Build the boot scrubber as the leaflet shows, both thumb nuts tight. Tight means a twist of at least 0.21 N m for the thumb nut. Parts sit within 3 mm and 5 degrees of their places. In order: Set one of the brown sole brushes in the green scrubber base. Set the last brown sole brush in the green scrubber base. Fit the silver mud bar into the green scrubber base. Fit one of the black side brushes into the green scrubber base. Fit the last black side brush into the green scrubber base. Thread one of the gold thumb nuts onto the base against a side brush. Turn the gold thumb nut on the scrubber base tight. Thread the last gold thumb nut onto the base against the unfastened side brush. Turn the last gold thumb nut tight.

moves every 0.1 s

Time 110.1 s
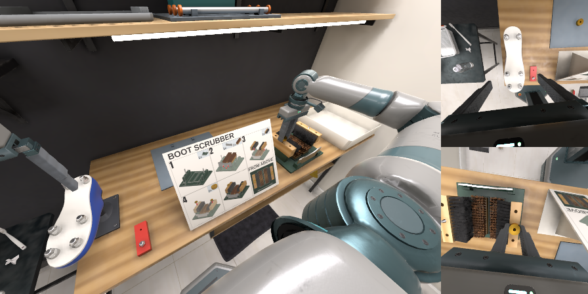C544 R575613386500600500408500460029e636551327 L399574286500600500582500557128e347522221

R500500499500572500500
R500500499500575500500
R500500499500576500500
R500500499500576500500
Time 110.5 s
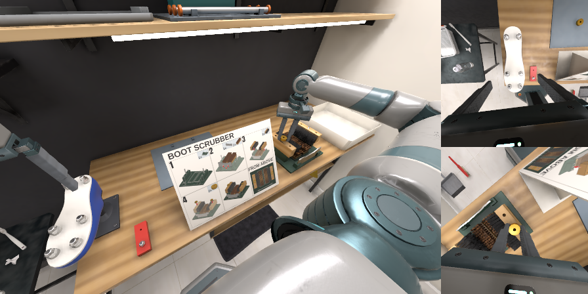C544 R575613386500600500407500537029e636551326 L399574286500600500582500557128e347522221

R500500499500573500500e499503502 Le499501501
R500500499500561500500
R500500499500547500500
R499500499500537500500
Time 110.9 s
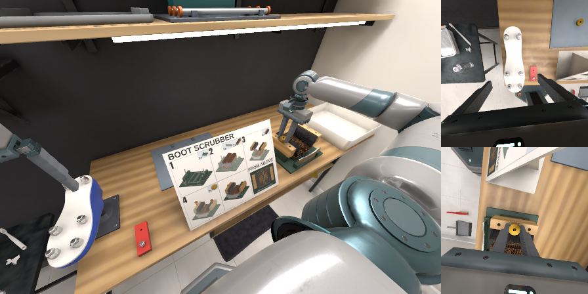C544 R575614386499600500451500587029e636552326 L399575286500600500582500557128e347523221

R499500499500529500500
R499500499500527500500
R499500499500528500500
R499500499500541500500
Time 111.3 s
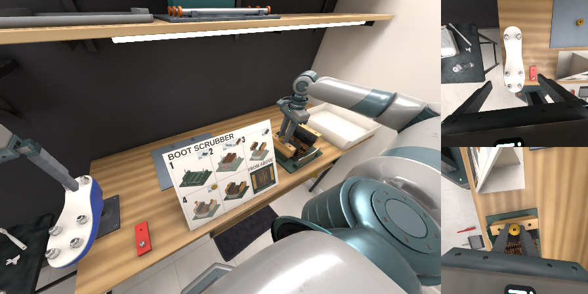C544 R575614386500600500481500598029e636552326 L399575286500600500582500557128e347523221

R499500499500555500500
R499500499499567500500
R499500499499572500500
R499500499499575500500
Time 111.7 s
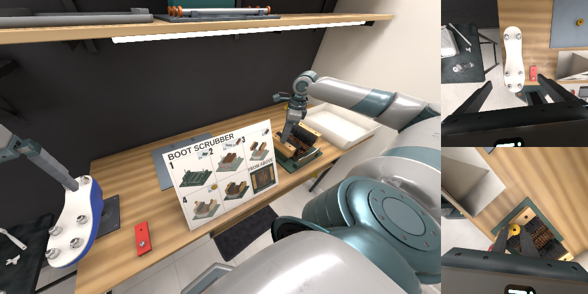C544 R575614386500600500544500590029e636551326 L399575286500600500582500557128e347523222

R499500500499575500500e498502502 Le500500501
R499500500499576500500
R500500500499576500500
R500500500500576500500
